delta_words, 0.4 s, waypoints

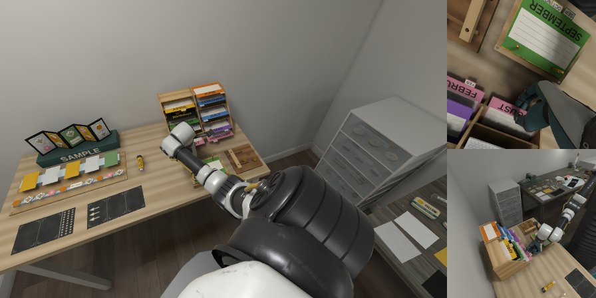R -159 674 622, -19 52 83, 12 85 -51, 13, tips 15 33 124, 24 61 126, 6 60 125, -10 41 66, -22 39 59. Base. Head -55 48. Camera 710, 0 74 67, 100 0 0

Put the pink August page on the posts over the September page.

R left 3 away 7 tipaway 0 open 1t500500500i500501500m500500500r500500500l501500500 B500500500
